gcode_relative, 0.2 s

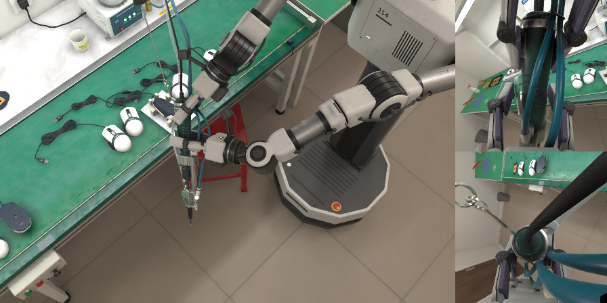R 754 -217 545, 71 -11 -70, -70 -26 -67, 38. L 786 -190 505, 38 -89 -25, -77 -15 -62, 55. Camera 1113 252 1532, -33 -29 -90, -71 70 4

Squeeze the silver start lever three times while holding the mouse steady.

T1 G91 G1 X0.4 Y4.6 Z-0.3 A0.0 B0.4 C-0.9 S1.3
T2 G91 G1 X-1.4 Y-1.6 Z1.9 A0.0 B0.0 C0.0 S51.3
